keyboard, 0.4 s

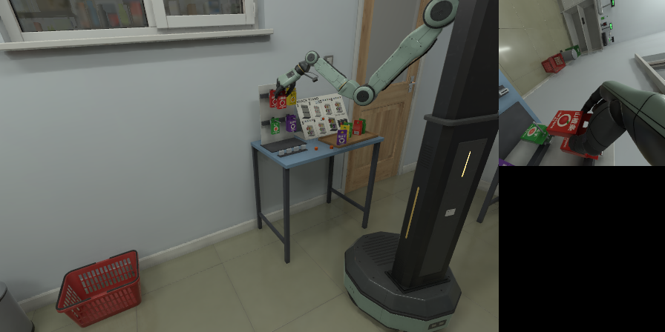R 175 264 1527, -26 79 56, -91 0 -42, 34, tips 20 20 149, 19 92 150, 8 54 76, -14 52 67. Base. Camera 622, -3 43 90, 100 8 0

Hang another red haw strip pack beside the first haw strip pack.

> a14 w28 q1 x15
